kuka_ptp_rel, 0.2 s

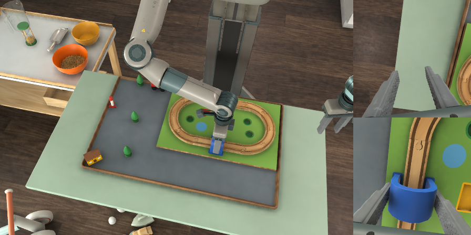R joints 57 11 -93 87 -122 80 -10, 517 27 53, 0 0 -100, -100 0 0, 79. L joints 88 70 -122 119 72 -61 -110, 444 420 167, 0 0 -100, 29 -96 0, 52. Torso joints 846. Base. Camera 1173 9 1203, -53 -12 -84, -22 98 -1

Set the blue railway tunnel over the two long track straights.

R: PTP_REL {A1 -0.19, A2 -0.02, A3 0.00, A4 -0.29, A5 -0.02, A6 -0.38, A7 -0.23}
R: GRIP(73.5)
